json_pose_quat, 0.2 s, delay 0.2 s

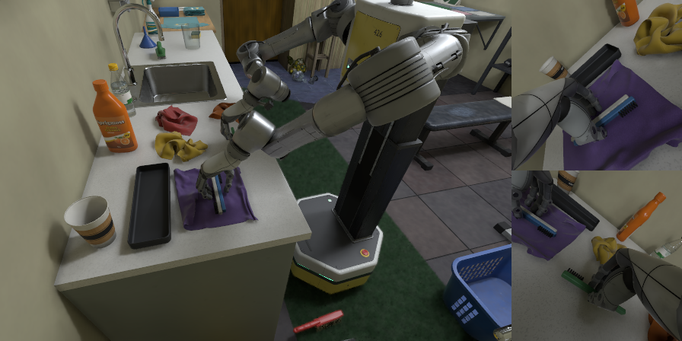R 562 -35 951, 0 0 -100, 100 -7 0, 7, tips 16 35 134, 25 58 136, 7 59 136, -11 59 131. L 666 193 937, 0 4 -100, -100 8 0, 34, tips 14 -25 135, 25 -76 135, 7 -75 136, -12 -75 132. Base. Camera 727 755 1505, -23 -72 -66, -96 28 3
{"right": {"position": [0.562, -0.035, 0.951], "rotation": [0.001, 0.730, 0.683, 0.000], "gripper": 0.007, "thumb": [0.016, 0.035, 0.134], "index": [0.025, 0.058, 0.136], "middle": [0.007, 0.059, 0.136], "ring": [-0.011, 0.059, 0.131]}, "left": {"position": [0.666, 0.193, 0.937], "rotation": [0.014, -0.677, 0.736, 0.014], "gripper": 0.034, "thumb": [0.014, -0.025, 0.135], "index": [0.025, -0.076, 0.135], "middle": [0.007, -0.075, 0.136], "ring": [-0.012, -0.075, 0.132]}, "base": [0.000, 0.000, 0.000]}

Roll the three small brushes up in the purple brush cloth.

{"right": {"position": [0.567, -0.030, 0.957], "gripper": 0.000, "thumb": [0.017, 0.046, 0.132], "index": [0.024, 0.051, 0.134], "middle": [0.007, 0.058, 0.135], "ring": [-0.011, 0.057, 0.131]}, "left": {"position": [0.666, 0.195, 0.951], "rotation": [0.013, -0.677, 0.736, 0.008], "gripper": 0.033, "ring": [-0.012, -0.076, 0.132]}}
